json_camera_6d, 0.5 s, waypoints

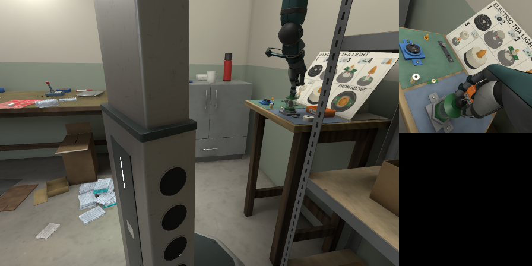R 394 -177 846, -2 93 36, 81 -20 56, 1, tips 1 36 124, 29 59 126, 6 45 77. Base. Camera 1034, 2 -93 -36
{"arm": {"position": [0.394, -0.177, 0.846], "rotation": [-0.591, -0.299, 0.749, 0.807, -0.197, 0.557], "gripper": 0.001, "thumb": [0.001, 0.036, 0.124], "index": [0.029, 0.059, 0.126], "middle": [0.006, 0.045, 0.077]}, "base": [0.000, 0.000, 0.000]}

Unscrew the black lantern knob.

{"arm": {"position": [0.394, -0.177, 0.846], "rotation": [-0.590, -0.298, 0.750, 0.807, -0.197, 0.557], "gripper": 0.010, "thumb": [0.017, 0.031, 0.124], "index": [0.015, 0.063, 0.125], "middle": [0.006, 0.045, 0.077]}, "base": [0.000, 0.000, 0.000]}
